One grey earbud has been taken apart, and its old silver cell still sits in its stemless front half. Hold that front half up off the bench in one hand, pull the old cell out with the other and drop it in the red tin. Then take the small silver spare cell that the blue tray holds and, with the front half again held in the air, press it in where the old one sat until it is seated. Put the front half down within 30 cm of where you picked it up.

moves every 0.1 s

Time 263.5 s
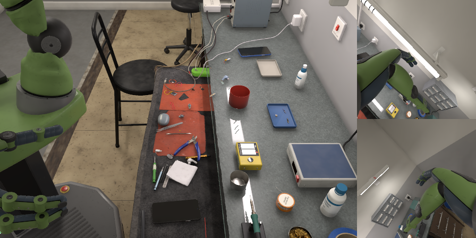C543 R454583316593525526528497404118t515472641i523610644m506610644e320516340 L524550445563537432428495431118t515527641i523390644m506390644e376515456

Li494500500m499564467
Li494500500m501562443
Lm502535454
Lm501511476
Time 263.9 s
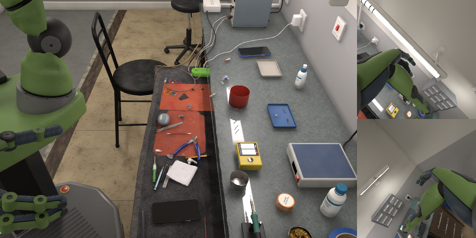C543 R454583316593525526528497404118t515472641i523610644m506610644e320516340 L524550445563537432428495431086t515528641i516390644m506464592e376515456

Lm501502491
Lm501501493
L499501502501500500500t500497501i500504500
L501508508503500501500t500491502i500509500
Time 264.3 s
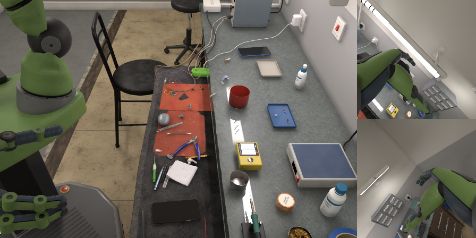C543 R454583316593525526528497404118t515472641i523610644m506610644e320516340 L524550445563537432428496431083t515527641i515391644m507466582e376515456

L503517515507499503500t500490502i500512500
L506530526512498505500t500490503i500512500
L509540534516497507500t500489501i500512500
L510547539519497508500t500490500i500512500
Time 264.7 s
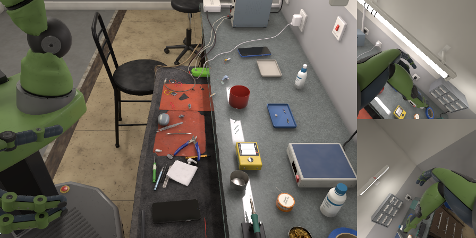C543 R454583316593525526528497404118t515472641i523610644m506610644e320516340 L525557451563546437429500429063t515514644i515406644m507467581e379514458

L511550542520497509500i500512500
L510551542521497509500t500495500i500512500
L509551542522498509500t500495501i500512500
L507552541522499509500i500512500
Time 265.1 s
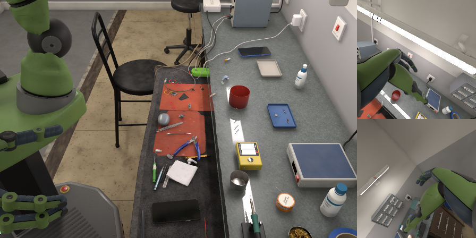C543 R454583316593525526528497404118t515472641i523610644m506610644e320516340 L529574465559564451431509428049t515508646i515421644m507467581e388512461

L505552542523500509500t500493499i500512500
L503552541523500510500t500494500i500511500
L501552541523501510500t500490501i500505500
L500551540523502510500t500489501i500504500
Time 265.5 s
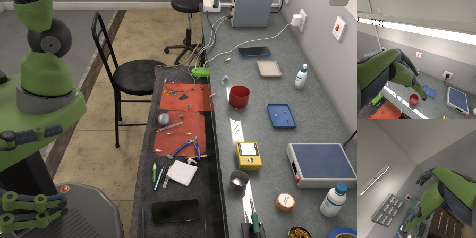C543 R454583317593525526528497404118t515472641i523610644m506610644e320516340 L530591478552580469429519432034t516499645i515435644m507466581e398512468

L499550538523503510500t499488501
L498548536523505510500t499488501
L497547535523505510500t499499500i500502499m500501500
L496546533522507510500t499498501i500504499m500501497
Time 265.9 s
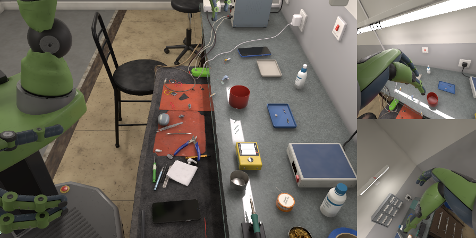C543 R454583317593525526528497404118t515472641i523610644m506610644e320516340 L530607491542590487424527441023t517489646i515437644m507465581e407513474

L495545532522507509500t499495500i500499500m500502500
L494544531522508509500t499495500
L494543529522509509500
L494542527521510509500t498495500
